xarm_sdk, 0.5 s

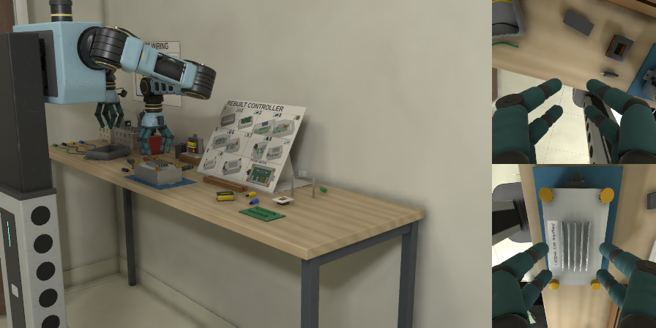R 363 1 110, 0 0 -100, 100 -7 0, 57, tips 19 -36 131, 19 37 131, -19 36 131, -19 -36 131. L 360 298 172, 0 0 -100, 19 -98 0, 27, tips 18 22 131, 19 -22 131, -19 -22 131, -19 22 131. Base. Camera -717 -1578 461, 68 70 -21, 72 -69 -1
right.set_servo_cartesian([362.8, 1.2, 109.6, 179.9, 0.0, 85.8])
right.set_gripper_position(433)
right.move_thumb(19.1, -36.4, 131.4)
right.move_index(18.6, 36.8, 131.5)
right.move_middle(-18.6, 36.2, 131.2)
right.move_ring(-18.6, -35.9, 130.9)
left.set_servo_cartesian([360.4, 297.8, 172.1, -179.8, 0.1, 11.0])
left.set_gripper_position(207)
left.move_thumb(18.1, 21.8, 130.9)
left.move_index(18.6, -21.7, 131.1)
left.move_middle(-18.6, -21.8, 131.0)
left.move_ring(-18.6, 21.6, 131.4)
base.move(0.0, 0.0, 0.0)

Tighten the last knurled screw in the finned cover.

right.set_servo_cartesian([359.0, -16.3, 135.1, 179.9, 0.0, 85.8])
right.set_gripper_position(432)
right.move_thumb(19.0, -36.6, 131.4)
right.move_index(18.6, 36.4, 131.4)
right.move_middle(-18.6, 35.9, 131.2)
right.move_ring(-18.6, -36.7, 131.0)
left.set_servo_cartesian([360.5, 297.7, 172.1, -179.8, 0.1, 11.0])
left.move_index(18.6, -21.5, 131.2)
left.move_ring(-18.6, 21.7, 131.3)
base.move(-0.1, 0.0, 0.0)
